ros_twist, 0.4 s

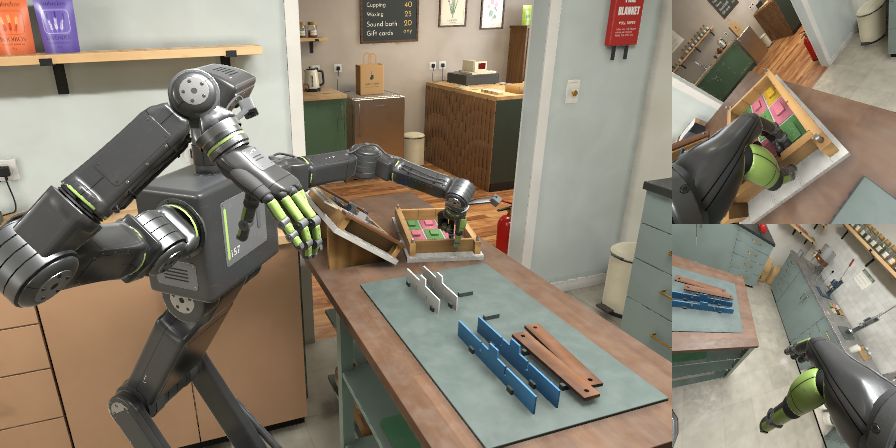R 361 -298 396, 0 0 -100, 100 0 0, 96, tips 15 -12 123, 21 106 124, 4 106 125, -13 107 122, -28 104 102. L 445 589 49, -3 4 -100, 34 -94 -5, 26, tips 16 -26 124, 23 -67 126, 7 -67 125, -10 -41 65, -22 -39 58. Base. Camera 724 -896 687, -39 85 -36, 91 40 -3

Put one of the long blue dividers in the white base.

right_twist: {linear: {x: 0.000, y: 0.000, z: 0.000}, angular: {x: 0.00, y: 0.00, z: 0.00}}
right_gripper: {position: 0.096}
right_thumb: {thumb_x: 0.000, thumb_y: 0.000, thumb_z: 0.000}
right_index: {index_x: 0.000, index_y: 0.000, index_z: 0.000}
right_middle: {middle_x: 0.000, middle_y: 0.000, middle_z: 0.000}
right_ring: {ring_x: 0.000, ring_y: 0.000, ring_z: 0.000}
right_little: {little_x: 0.000, little_y: 0.000, little_z: 0.000}
left_twist: {linear: {x: 0.006, y: -0.015, z: 0.073}, angular: {x: 0.00, y: 0.00, z: -0.04}}
left_gripper: {position: 0.026}
left_thumb: {thumb_x: 0.000, thumb_y: 0.000, thumb_z: 0.000}
left_index: {index_x: 0.000, index_y: 0.000, index_z: 0.000}
left_middle: {middle_x: 0.000, middle_y: 0.000, middle_z: 0.000}
left_ring: {ring_x: 0.000, ring_y: 0.003, ring_z: 0.002}
left_little: {little_x: 0.001, little_y: 0.000, little_z: 0.004}
cmd_vel: {linear: {x: 0.000, y: 0.000}, angular: {z: 0.000}}
